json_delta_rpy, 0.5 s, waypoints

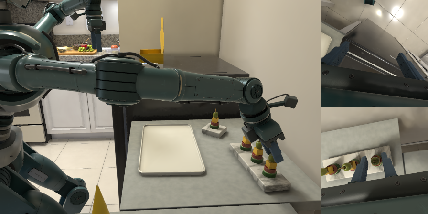R 653 -500 89, 48 -13 -87, -28 -96 0, 32. L 329 229 308, 0 0 -100, 0 100 0, 110. Base. Camera 151 -891 430, 38 86 -35, 92 -40 0

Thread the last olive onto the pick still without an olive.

{"right": {"position": {"x": -23.0, "y": 6.8, "z": 11.8}, "rotation": {"roll": 0.0, "pitch": -0.1, "yaw": 0.0}, "grip": 0.34}, "left": {"position": {"x": 0.0, "y": 0.1, "z": 0.0}}, "base": {"forward": -0.2, "left": 0.1, "turn_left": 0.0}}
